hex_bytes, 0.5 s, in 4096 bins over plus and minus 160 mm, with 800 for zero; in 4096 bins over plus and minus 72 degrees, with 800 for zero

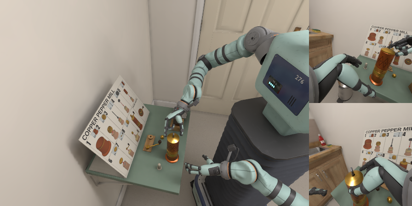R 62 664 477, 4 62 -78, -100 3 -3, 36, tips 12 7 105, 12 75 107, 5 37 62. L 150 724 378, -38 57 73, 89 0 46, 76, tips 12 5 105, 20 -83 105, 5 -84 105. Base. Camera 1686, -2 70 71, 100 3 0

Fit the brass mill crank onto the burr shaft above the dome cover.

6E892A766873751698B688008497FD8017847FD8008008008028038058008008000DB800800800800800800800800800800800800
